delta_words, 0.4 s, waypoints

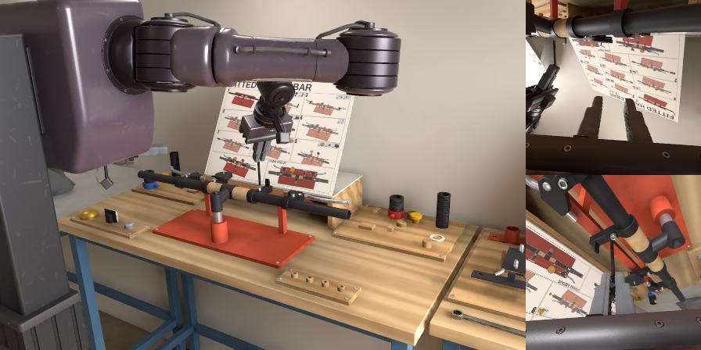R -27 337 1145, -22 85 48, -91 1 -42, 5. L -282 336 1252, 97 9 24, -24 0 97, 26. Base. Camera 545, -2 32 95, 100 5 0

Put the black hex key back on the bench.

R right 11 up 11 near 9 ccw 1 close 4 L right 0 B500500500
